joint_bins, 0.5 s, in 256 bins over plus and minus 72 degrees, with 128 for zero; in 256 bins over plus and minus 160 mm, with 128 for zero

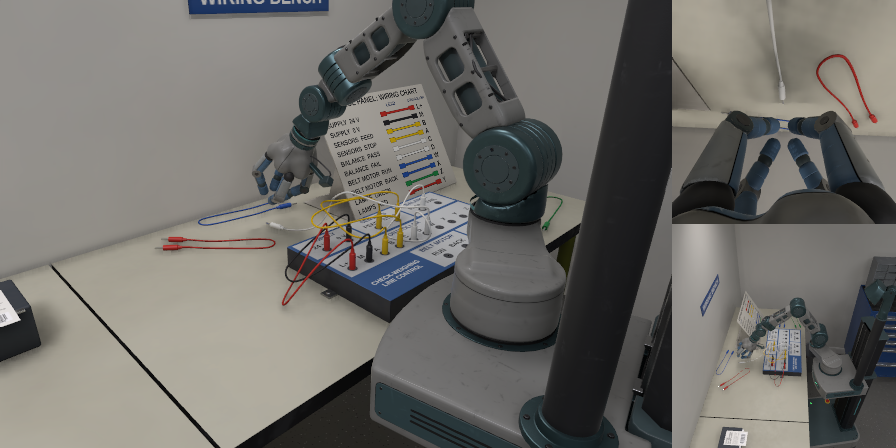R joints 69 -63 29 106 -2 11 -47, 649 -206 913, 56 -3 -83, 63 66 40, 23, tips 0 -21 157, 21 0 157, 0 21 157, -20 0 157. Torso joints 581. Base. Camera -93 601 1317, 53 -75 -41, -82 -58 0

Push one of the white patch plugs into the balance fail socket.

128 129 134 128 127 121 125 36 128 128 128 128 128 128 128 128 128 128 128 128 128 128 128 128
